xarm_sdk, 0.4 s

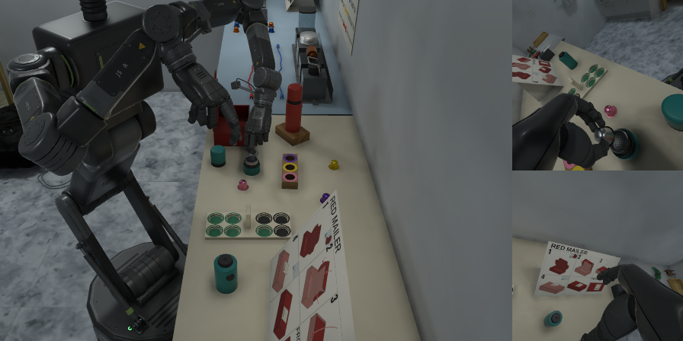R 496 -123 1257, 0 0 -100, 100 0 0, 96, tips 15 -12 123, 24 105 124, 6 106 125, -10 40 66, -22 39 59. L 301 278 904, -1 0 -100, -34 94 0, 19, tips 15 -30 124, 24 -65 125, 6 -65 124, -10 -42 56, -22 -42 51. Base. Camera 1049 -728 1778, -47 64 -61, 80 59 0
right.set_servo_cartesian([495.6, -122.7, 1257.1, -179.8, 0.0, 89.9])
right.set_gripper_position(850)
right.move_thumb(15.1, -12.3, 123.0)
right.move_index(23.8, 105.4, 124.3)
right.move_middle(6.2, 106.3, 125.3)
right.move_ring(-9.8, 40.0, 66.1)
right.move_little(-21.6, 38.7, 59.4)
left.set_servo_cartesian([300.6, 277.9, 903.8, 179.7, -0.3, -159.8])
left.set_gripper_position(172)
left.move_thumb(15.2, -30.2, 123.9)
left.move_index(23.6, -64.5, 125.0)
left.move_middle(6.4, -64.7, 124.5)
left.move_ring(-10.4, -42.3, 56.3)
left.move_little(-21.9, -41.6, 51.3)
base.move(0.0, 0.0, 0.0)

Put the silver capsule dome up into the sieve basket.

right.set_servo_cartesian([496.2, -122.7, 1256.9, -179.8, 0.1, 89.9])
right.move_thumb(14.9, -12.0, 123.1)
right.move_index(23.1, 105.6, 124.3)
right.move_middle(5.9, 106.3, 125.3)
right.move_ring(-9.8, 40.1, 66.0)
right.move_little(-21.5, 38.6, 59.3)
left.set_servo_cartesian([291.3, 280.7, 883.4, 180.1, -0.2, -159.9])
left.set_gripper_position(42)
left.move_thumb(16.0, -37.3, 122.2)
left.move_index(23.0, -60.5, 123.9)
left.move_middle(6.4, -61.9, 123.6)
left.move_ring(-10.6, -42.5, 56.0)
left.move_little(-21.2, -40.7, 52.0)
base.move(-0.1, 0.2, 0.0)
